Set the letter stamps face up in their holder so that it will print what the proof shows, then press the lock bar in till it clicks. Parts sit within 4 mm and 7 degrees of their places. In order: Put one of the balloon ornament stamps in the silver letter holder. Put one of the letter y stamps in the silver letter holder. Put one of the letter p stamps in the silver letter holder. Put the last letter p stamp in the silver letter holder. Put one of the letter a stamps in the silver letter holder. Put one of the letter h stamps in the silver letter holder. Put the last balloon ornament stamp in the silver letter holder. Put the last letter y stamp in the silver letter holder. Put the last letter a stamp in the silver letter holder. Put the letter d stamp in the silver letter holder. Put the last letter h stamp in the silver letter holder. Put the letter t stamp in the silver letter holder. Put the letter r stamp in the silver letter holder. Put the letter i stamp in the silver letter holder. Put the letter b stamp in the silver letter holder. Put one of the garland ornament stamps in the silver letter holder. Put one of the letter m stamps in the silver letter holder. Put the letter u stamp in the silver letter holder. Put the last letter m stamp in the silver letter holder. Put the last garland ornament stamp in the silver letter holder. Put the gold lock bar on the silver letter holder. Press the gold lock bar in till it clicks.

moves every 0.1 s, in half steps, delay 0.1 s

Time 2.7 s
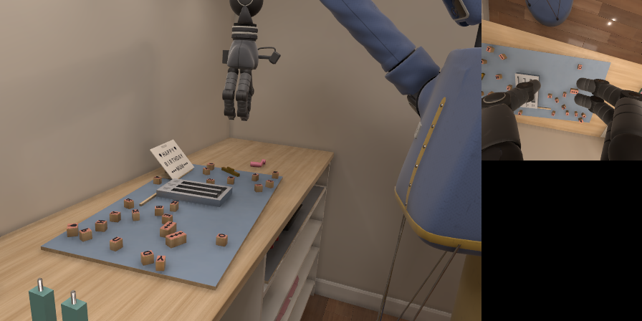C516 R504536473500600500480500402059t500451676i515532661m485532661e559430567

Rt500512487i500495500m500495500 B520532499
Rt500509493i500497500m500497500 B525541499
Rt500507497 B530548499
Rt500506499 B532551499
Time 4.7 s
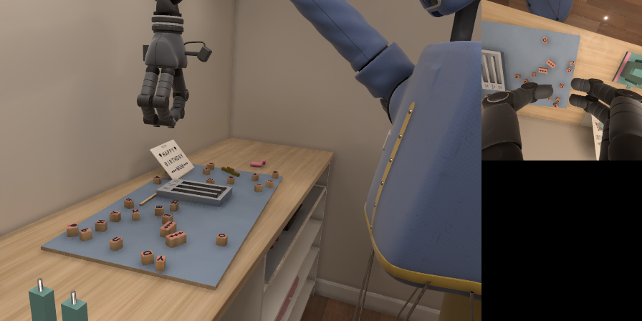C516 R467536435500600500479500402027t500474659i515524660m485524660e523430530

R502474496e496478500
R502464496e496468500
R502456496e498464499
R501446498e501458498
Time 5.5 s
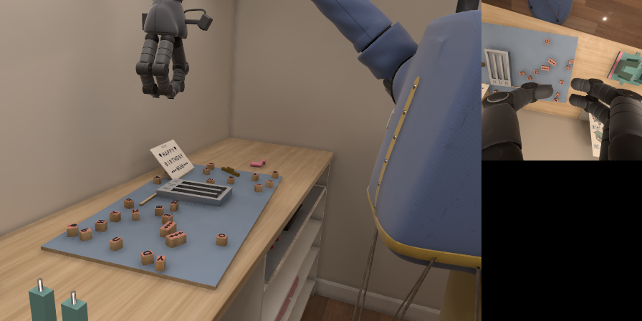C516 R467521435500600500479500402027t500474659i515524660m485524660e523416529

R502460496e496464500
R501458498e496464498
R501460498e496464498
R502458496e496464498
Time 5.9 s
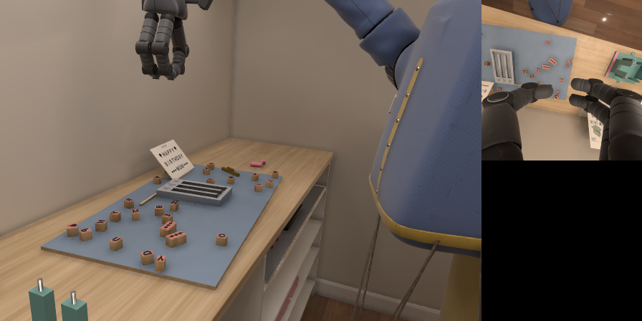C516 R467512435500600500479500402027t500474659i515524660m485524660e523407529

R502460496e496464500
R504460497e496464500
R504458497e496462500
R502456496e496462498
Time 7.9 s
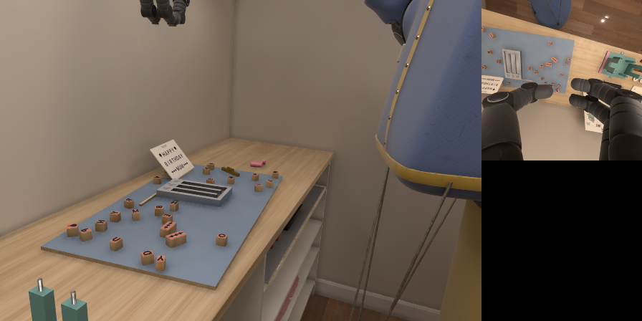C516 R467489436500600500479500402027t500474659i515524660m485524660e522381530

R504566543
R507570572e489538571
R508562595e504532589
R511550610499502502500e515528599
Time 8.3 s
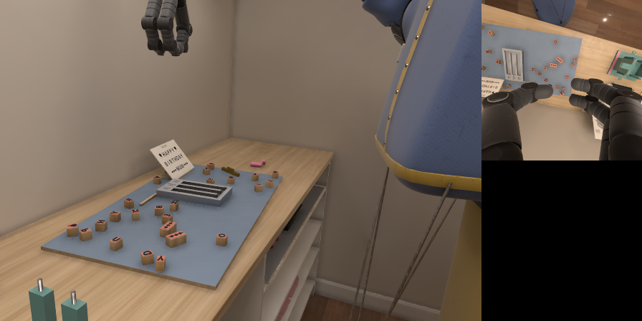C516 R468504448500600500479501402027t500474659i515524660m485524660e518388540

R511538618e524526602
R510532621e531524599
R508528620e535522594
R508524620501502498500e541520593
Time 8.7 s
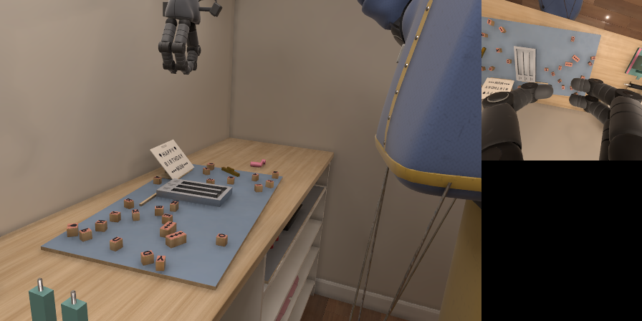C516 R469513475500600499478499402027t500474659i515524660m485524660e524394562

R508522620e545522588
R508522625502502501500e550524588
R509522626e554526586
R509522623e553526579
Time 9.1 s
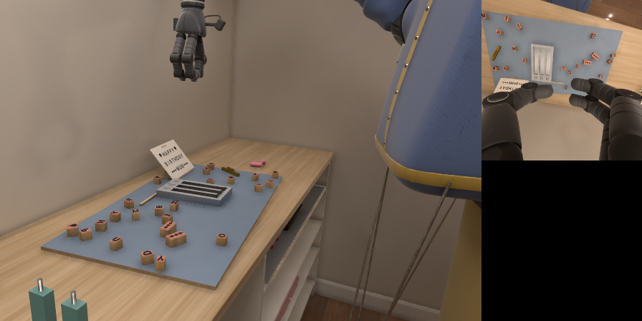C516 R471518503500600499477499403027t500474659i515524660m485524660e535398583

R509524623503502499500e553528574
R509524623e554530572
R509528623e553532570
R507532622502502501500e553534565
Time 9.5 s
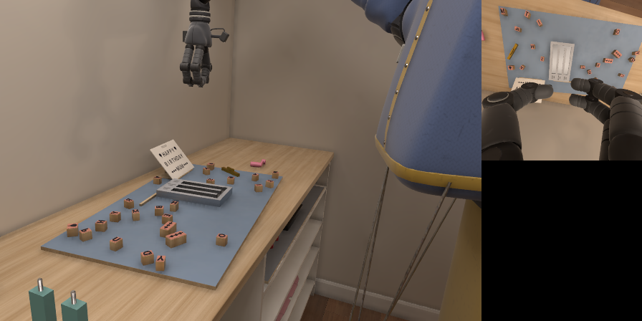C516 R473525531500600499476499403027t500474659i515524660m485524660e547404600

R508536620e552538560
R509540618e547542555
R508548616e543544551
R508554611504502502500e539546546
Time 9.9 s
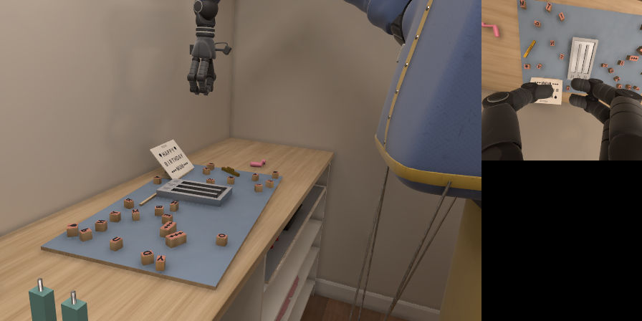C516 R474534558500600499476499403027t500474659i515524660m485524660e559412614

R506562606e533546540
R507572601502502501500
R505582591
R505592583e508556527
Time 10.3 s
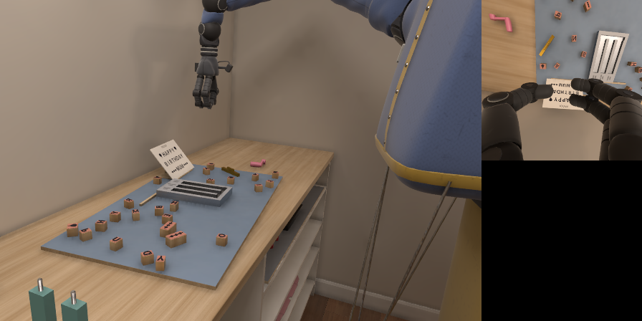C516 R476549581501600499475499403027t500474659i515524660m485524660e567422623

R506602569504502502500e498556520
R504612556e490564518
R502610538e483560511
R502604526e477556506
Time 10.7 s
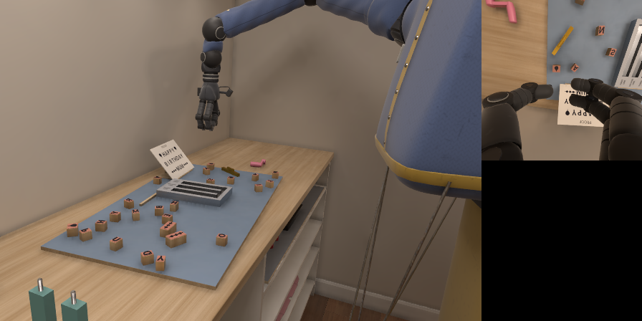C516 R476573596501600500474500403027t500474659i515524660m485524660e568434628

R501586512e480560507
R499564502e488560509
R501542498e497552510
R502522496e505546512
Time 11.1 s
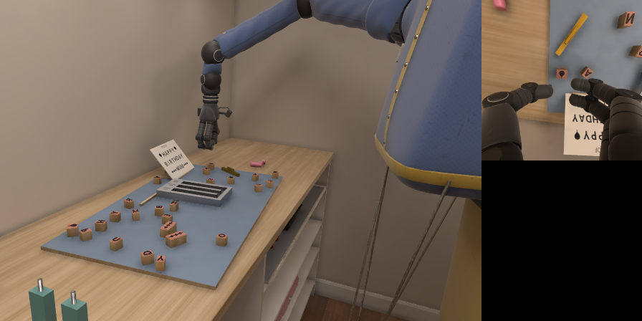C516 R476591600501600500474500403027t500474659i515524660m485524660e564445630

R502506496e503526506
Re499512502
hold
hold
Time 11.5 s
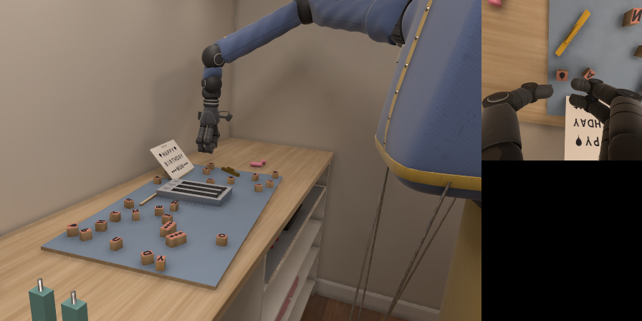C516 R477593600500600500474500403027t500474659i515524660m485524660e565451631

hold
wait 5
R500494496
hold
hold
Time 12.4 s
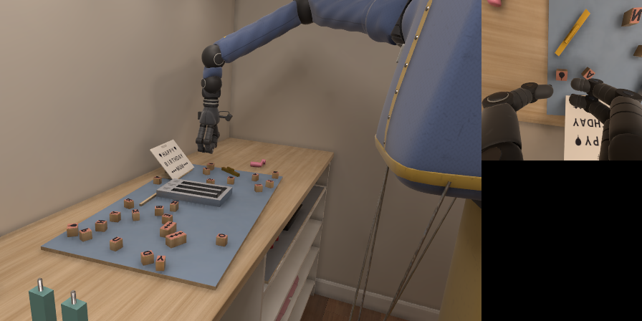C516 R476593599500600500474500403027t500474659i515524660m485524660e565451631

hold
R501482498e506514506
R504470497e515522510
R512482495e517524511
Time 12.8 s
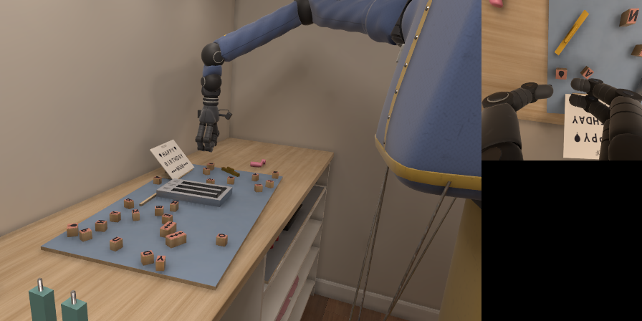C516 R476591599500600500474500403027t500474659i515524660m485524660e566452632

R515502492e511526508
R512514495e503532506
R505518496e500530504
Re497516501
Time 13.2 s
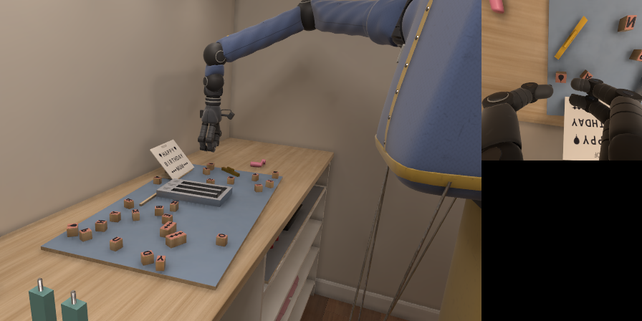C516 R478592599500600500474500403027t500474659i515524660m485524660e569457634

hold
R501494498500500500500
hold
hold
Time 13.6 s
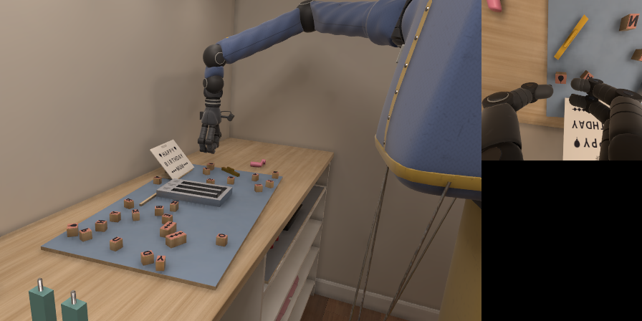C516 R478593598500600500474500403027t500474659i515524660m485524660e569458634

hold
hold
R501510498
R501524498
R501536498e493534501
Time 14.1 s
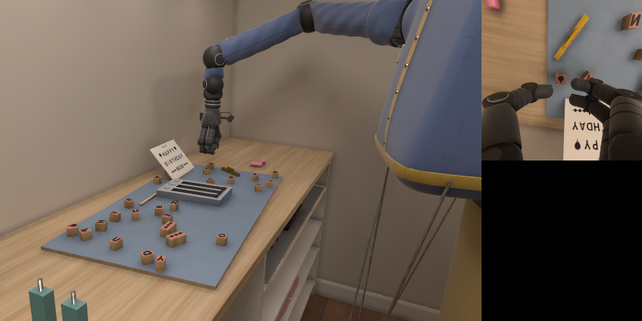C516 R478595599500600500474500403027t500474659i515524660m485524660e569459634

R503540499e496550503
R503538499e498544504
R503530499
R502518496
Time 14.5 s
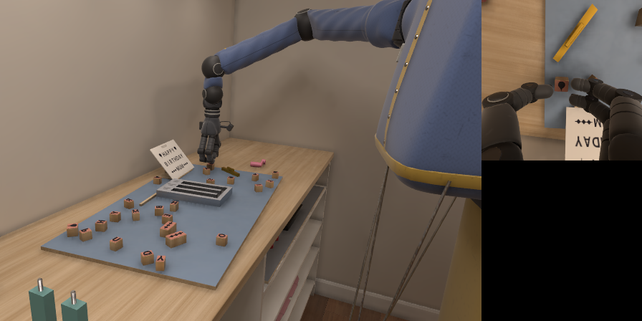C516 R478603599501600500474500403027t500474659i515524660m485524660e568466634

R502510496
hold
R502498496
hold
hold
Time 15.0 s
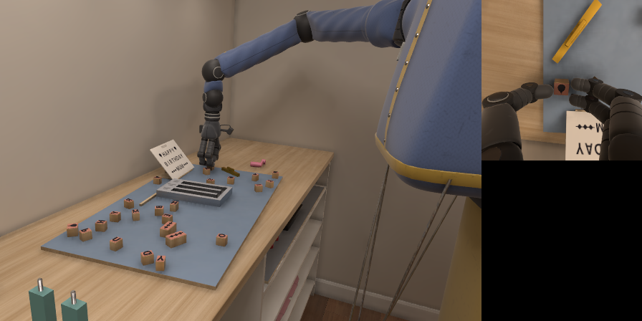C516 R478606599500600500474500403027t500474659i515524660m485524660e567468634

Rt500503500i500495500m500495500
Rt500504500
Rt500504500i500495500m500495500
Rt500504500i500495500m500495500
Rt500499499i500499499m500499499
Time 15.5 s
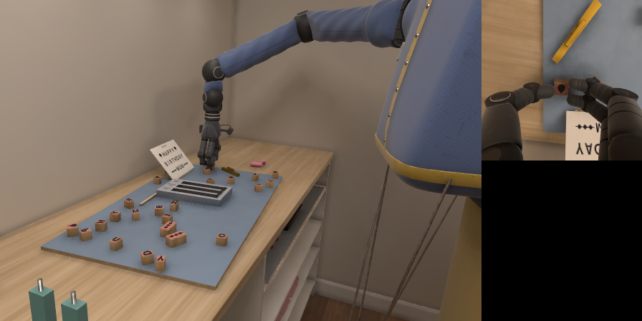C516 R478606599500600500474500403020t500477659i515520661m485520661e567468634

Rt500501498i500498498m500498498
R501496498t500502498i500497498m500498498
R501486498t500503498i500498499
R502474496500498500500t500504498i500497499m500497499
R500454491500494500500
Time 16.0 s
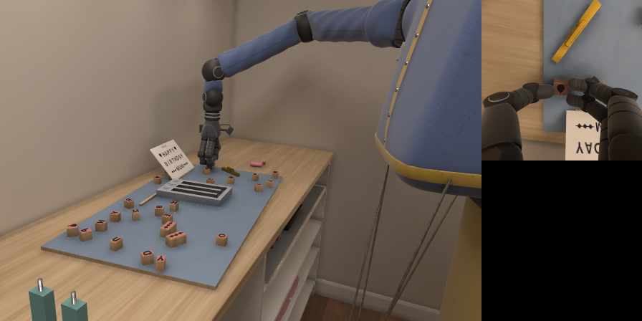C516 R478605599500600500474500403020t500477658i515519660m485519660e567468634

R497436480500488500500
R487432452500464500500e478462486
R480438423501438498500
R473450403503422499500
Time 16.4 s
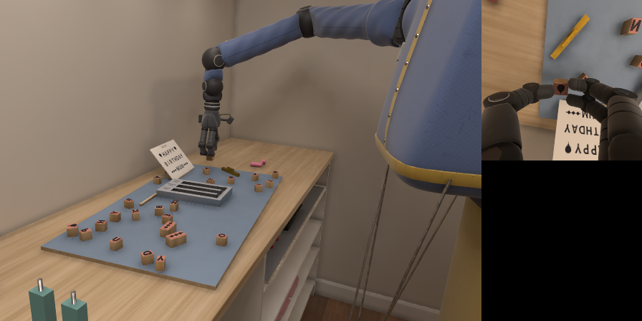C516 R477594594499600499488499401019t500477658i515519660m485519660e567462634

R472466396500416500500
R473482394500416500500e426478456
R471488393500416500500e424478452
R472496392500418500500e422482446
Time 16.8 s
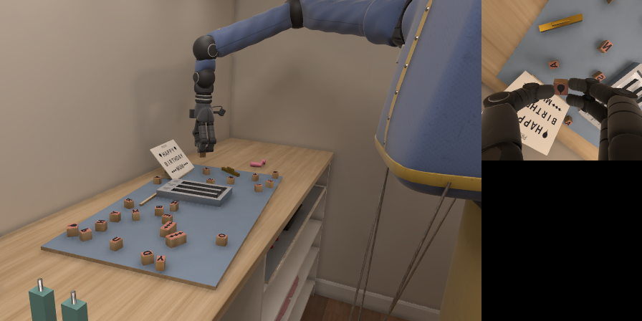C516 R471586572500600500547500412019t500477658i515519660m485519660e554455626

R475502395500420500500
R476508401500428500500
R477514412500442500500
R483522434499464502500e451510460
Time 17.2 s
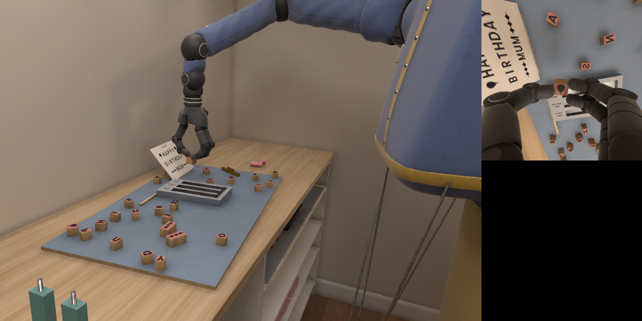C516 R465587550500600501589500454019t500477658i515519660m485519660e537451614

R490524456499482502500
R498516478
R500508491
hold
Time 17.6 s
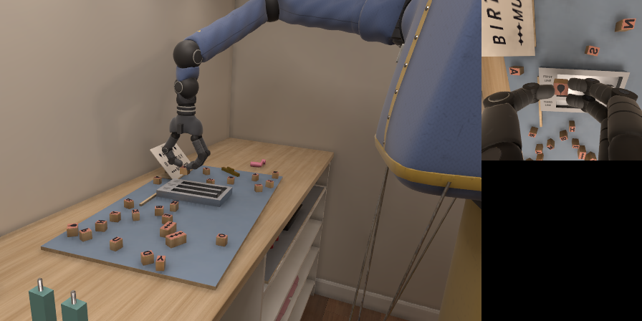C516 R462592540500600501596500471019t500477658i515519660m485519660e528453607

hold
hold
hold
hold
hold
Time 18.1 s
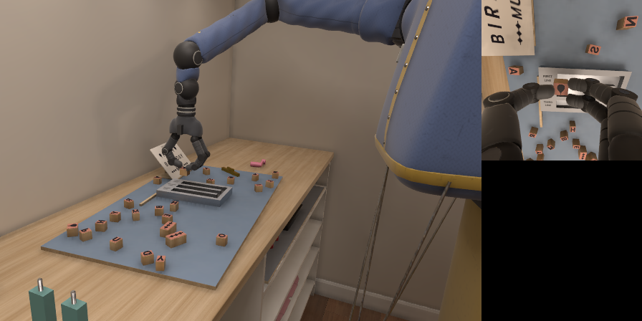C516 R462593540500600500596500471019t500477658i515519660m485519660e528453607

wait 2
R504498497
R506500497
R509504496500498500500
R509506496
R508512498500498500500
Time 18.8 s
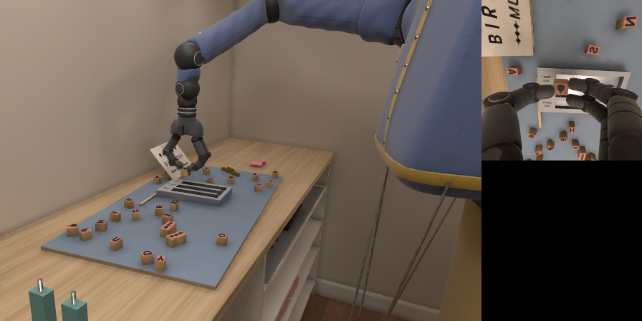C516 R462594540500600500596500471019t500477658i515519660m485519660e529454607

R505516498
R504520497
R502518496
R502518496
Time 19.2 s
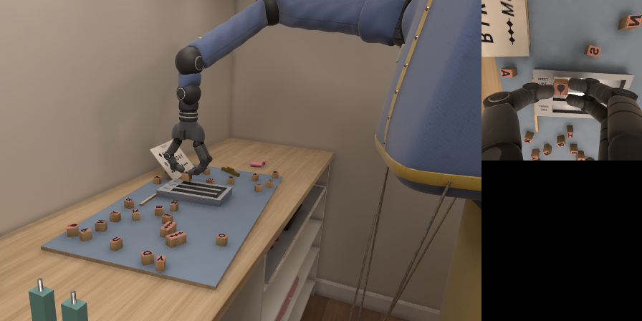C516 R463598540500600500596500472019t500477658i515519660m485519660e528456607

R501518498
R498514499
R497508501
R498502499
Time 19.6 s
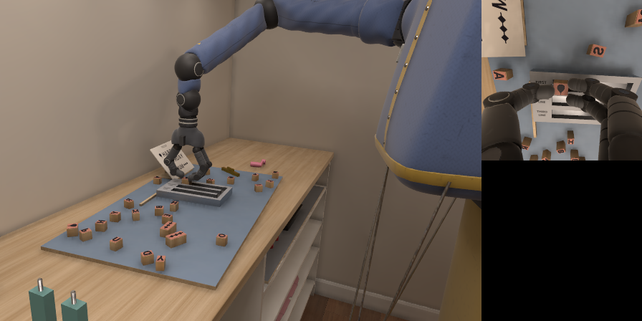C516 R463602540500600500596500472019t500477658i515519660m485519660e527459607

R500500500
hold
hold
Rt500503499m500498499
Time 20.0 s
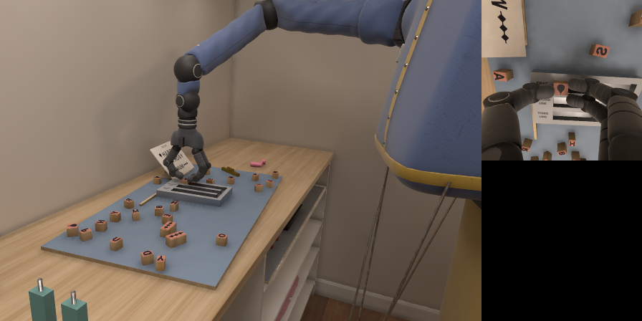C516 R463603540500600500596500472019t500477658i515519660m485519660e527460607

Rt500501500i500499500m500499500
Rt500499500i500501500m500501500
Rt500498500i500503500m500502500
Rt500496500i500504500m500504500
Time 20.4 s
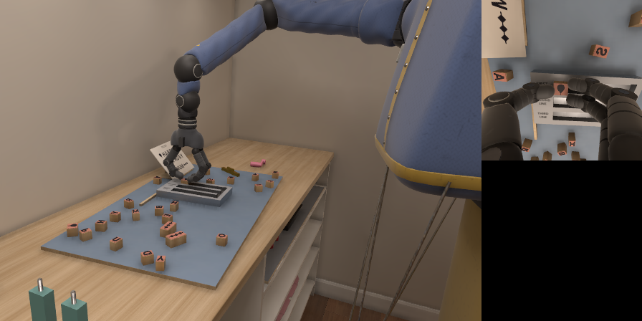C516 R463603540500600500596500472020t500477658i515519660m485519660e527460607

Rt500498500i500504500m500504500
hold
Rt500501500
R502494496m500501500
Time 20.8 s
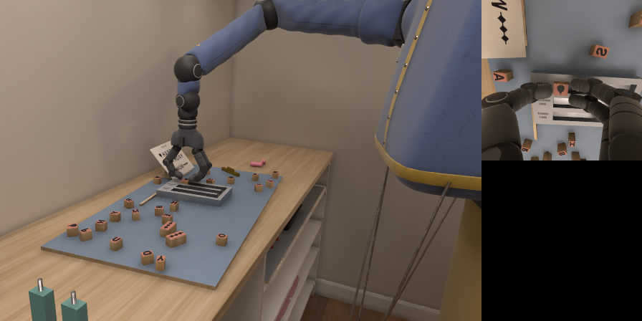C516 R463603540500600500596500472027t500474658i515523660m485523660e527460607

R502486496
R500474496500498500500e501482498
R492456482500492500500
R480442462500480500500
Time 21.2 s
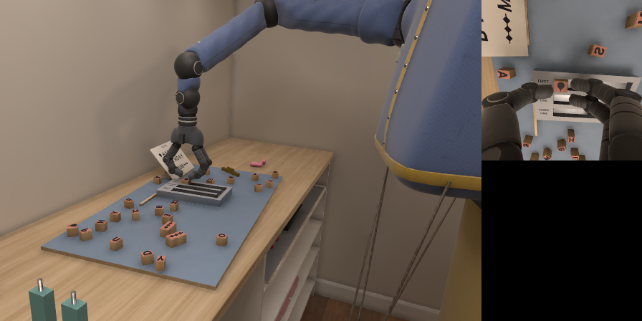C516 R462599540500600500596500474026t500475658i515523660m485524660e527458607

R462446432500454500500
R446456407500430500500
R437470393503416499500e423468399
R435478390502412501500e425468391
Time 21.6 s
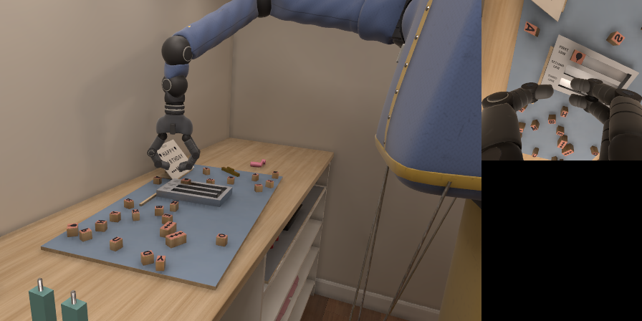C516 R453589524500600500599500513026t500475659i515523660m485524660e519450596

R435486385500408500500e429476387
R436494388499408502500e435484385
R434502387499410502500
R435510390499412502500
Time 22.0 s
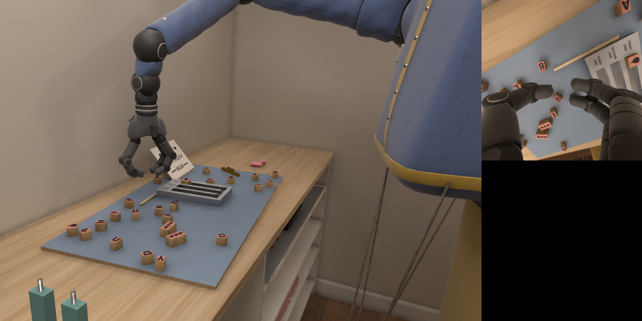C516 R438587500501600500567499574026t500475659i515523660m485524660e503444571

R442520401499424502500e453526397
R451524414500438504500e461546420
R467530439499462502500
R480530462499484502500
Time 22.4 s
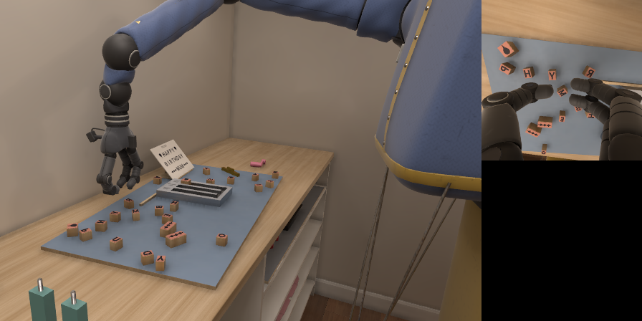C516 R426592479501600500520500598026t500475659i515523660m485524660e492447547

R492524482
R498512495
hold
hold
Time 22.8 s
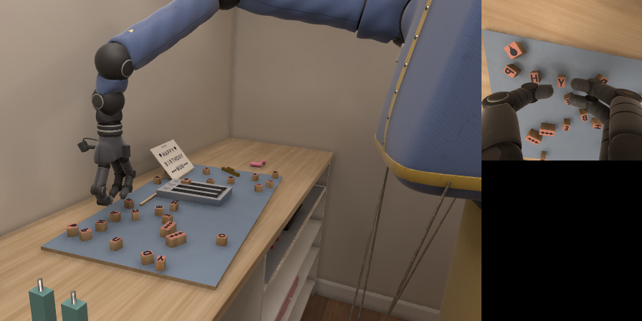C516 R423597476501600500517500599026t500475659i515523660m485524660e490452541

hold
R502498496
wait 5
R503498499
hold
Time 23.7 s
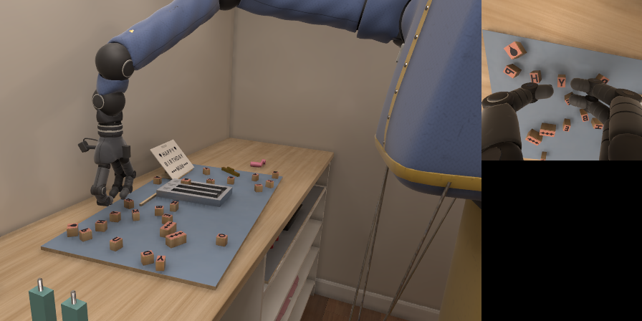C516 R423597476500600500517500599026t500475659i515523660m485524660e490452542

hold
hold
R503506499t500501500i500499500
R504516497500498500500t500503499i500498499m500498499
R504524497t500503500i500496500m500497500
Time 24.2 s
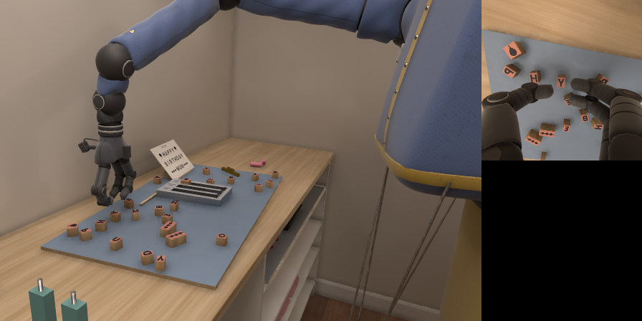C516 R424598476500600500517500599026t500475659i515523660m485524660e490452542

R503526499500498500500t500501500i500499500m500499500
R503524499t500502499i500498499m500498499
R504520497t500499500i500499500m500499500
R504512497t500501500i500498500m500498500
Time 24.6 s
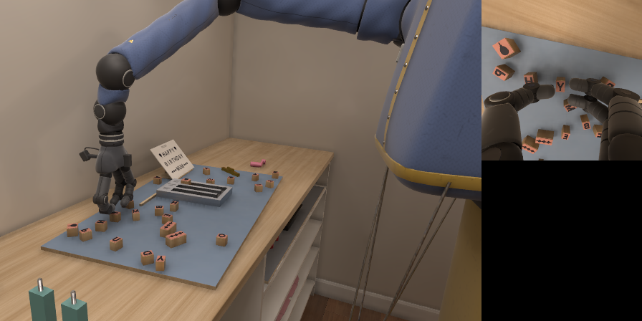C516 R424604476501600500516500599021t500478658i515521660m485522660e489457541

R504506497t500501501m500498501
R501502498t500501500m500499500
Rt500501500m500499500
Rt500501500
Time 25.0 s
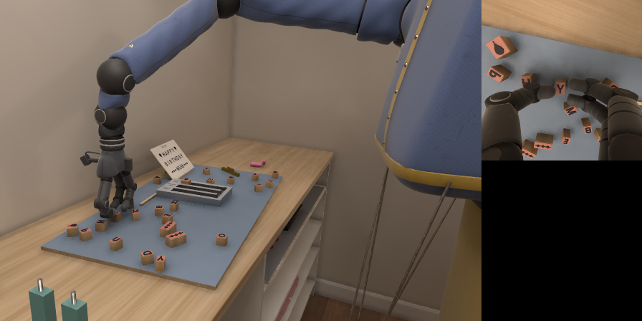C516 R424606476500600500516500599019t500478658i515519660m485520660e489458541

hold
Rt500504500i500496500m500496500
Rt500505500i500495500m500495500
hold
Rt500504500i500495500m500495500
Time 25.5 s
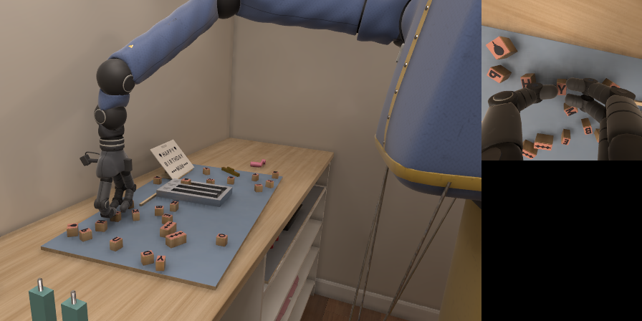C516 R424606476500600500515500599011t500482659i515516660m485516660e489458541

Rt500500499i500499499m500499499
Rt500502498i500498498m500498498
R502498496t500503497i500498498m500498498
R502488496t500503498
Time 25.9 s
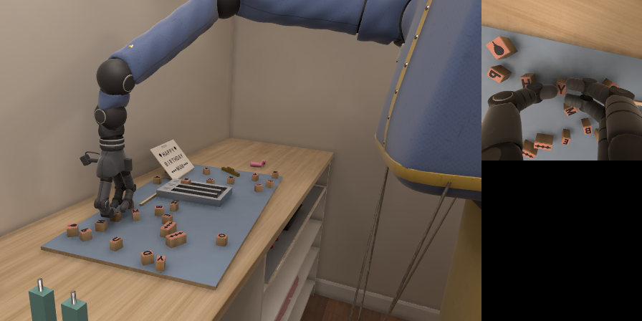C516 R424606476500600500516500599011t500482658i515515660m485515660e489458541

R503474499t500504498i500497499m500497499
R508456507502502501500
R516442516500510500500
R532440542500532500500
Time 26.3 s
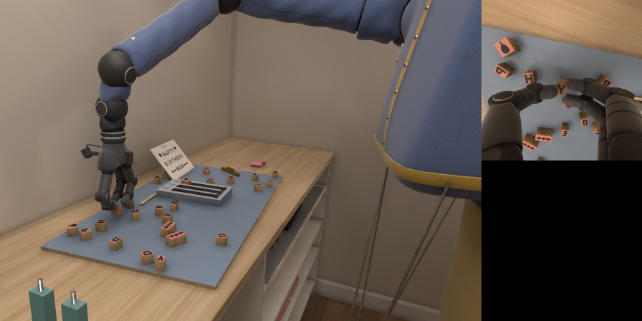C516 R425600477500600500517500599011t500482658i515515660m485516660e490455542

R550450568500554500500
R560464582501570498500e541492602
R564474587499578497500e545502602
R568484589499582497500e551512607
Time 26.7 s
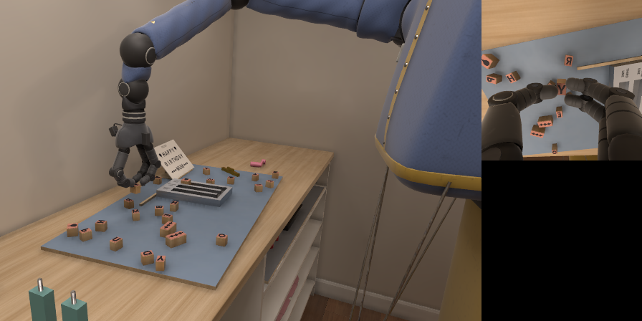C516 R436590492499600500557500582011t500482658i515515660m485516660e497449561

R568490589501580498500
R568494589501580498500
R566498588499580497500
R566504588499580497500e565522590
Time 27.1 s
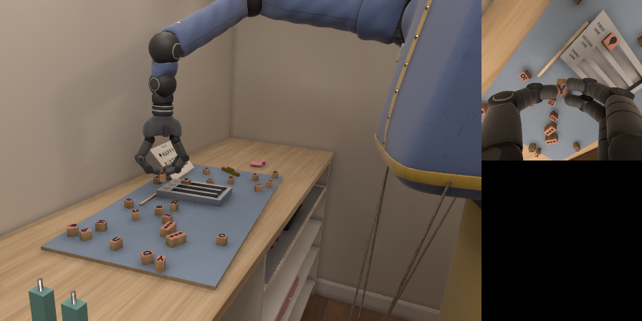C516 R450588513499600500594501534011t500482658i515515660m485516660e510451585

R566508588501578498500
R563512582501566498500
R553516570501550498500
R540522551501532498500
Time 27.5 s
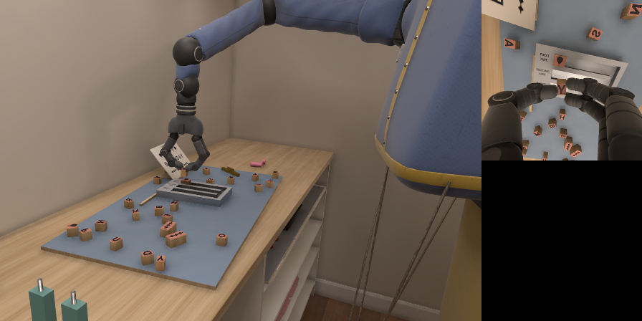C516 R464591531499600499598501481011t500482658i515515660m485516660e525456604

R526524532501514498500
R513516514
R505508503
hold
